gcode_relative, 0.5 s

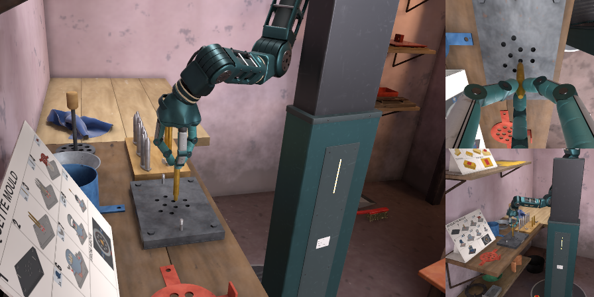R -83 420 147, 1 0 -100, -64 -77 -1, 8, tips 0 -11 152, 11 7 152, -11 6 152. Base. Camera -863 740 539, 80 -45 -39, -46 -89 8

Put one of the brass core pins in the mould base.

G91 G1 X0.0 Y0.1 Z-7.1 A0.0 B0.0 C0.0 S0.0
